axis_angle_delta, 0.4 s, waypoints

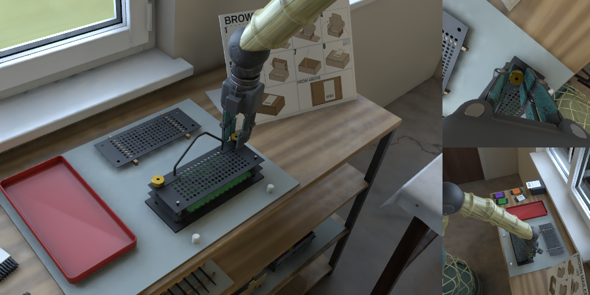R 679 -345 94, 0 1 -100, -100 -10 0, 26. Base. Camera 283 406 798, 37 -65 -66, -82 -57 9

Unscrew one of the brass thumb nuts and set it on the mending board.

position: 0.0 -0.2 0.0; rotation: 0.00 0.00 1.00 48.5; gripper: 1.4
base: 0.0 0.0 0.0
